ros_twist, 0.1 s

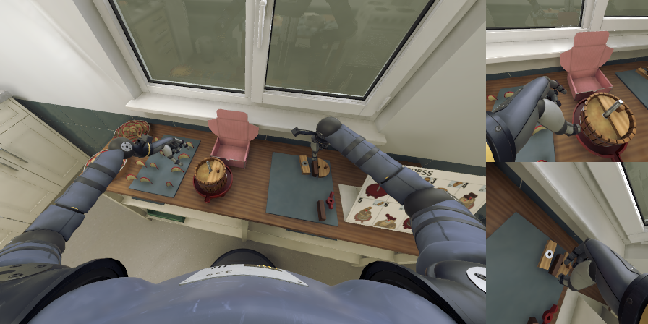R 566 -316 168, -26 -14 -96, 94 -26 -21, 12, tips 15 27 125, 15 66 126, 7 43 74, -10 40 66, -21 39 60. L 544 262 188, -9 -60 -79, -99 12 2, 51, tips 15 -1 125, 15 -92 125, 6 -43 75, -10 -40 66, -22 -39 59. Base. Camera 122 0 753, 57 1 -82, 1 -100 0

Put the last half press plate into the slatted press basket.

right_twist: {linear: {x: 0.064, y: -0.237, z: -0.148}, angular: {x: -0.76, y: -0.30, z: 0.26}}
right_gripper: {position: 0.012}
right_thumb: {thumb_x: 0.000, thumb_y: 0.000, thumb_z: 0.000}
right_index: {index_x: 0.000, index_y: 0.000, index_z: 0.000}
right_middle: {middle_x: 0.000, middle_y: 0.000, middle_z: 0.000}
right_ring: {ring_x: 0.000, ring_y: 0.000, ring_z: 0.000}
right_little: {little_x: 0.000, little_y: 0.000, little_z: 0.000}
left_twist: {linear: {x: 0.000, y: 0.000, z: 0.000}, angular: {x: 0.00, y: 0.00, z: 0.00}}
left_gripper: {position: 0.052}
left_thumb: {thumb_x: 0.000, thumb_y: 0.000, thumb_z: 0.000}
left_index: {index_x: 0.000, index_y: 0.000, index_z: 0.000}
left_middle: {middle_x: 0.000, middle_y: 0.000, middle_z: 0.000}
left_ring: {ring_x: 0.000, ring_y: 0.000, ring_z: 0.000}
left_little: {little_x: 0.000, little_y: 0.000, little_z: 0.000}
cmd_vel: {linear: {x: 0.000, y: 0.000}, angular: {z: 0.00}}
